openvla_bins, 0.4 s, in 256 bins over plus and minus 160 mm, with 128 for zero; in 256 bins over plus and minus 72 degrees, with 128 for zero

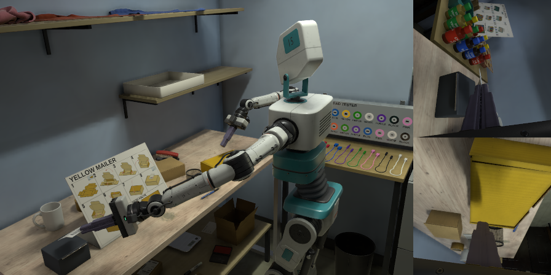R 89 37 1927, -51 84 -16, 63 23 -74, 0. L -409 308 1209, -95 32 7, -32 -93 -18, 0. Base. Camera 850, -5 -94 -35

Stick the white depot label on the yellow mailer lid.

128 128 128 128 128 128 0 128 128 128 128 128 128 0 73 128 128
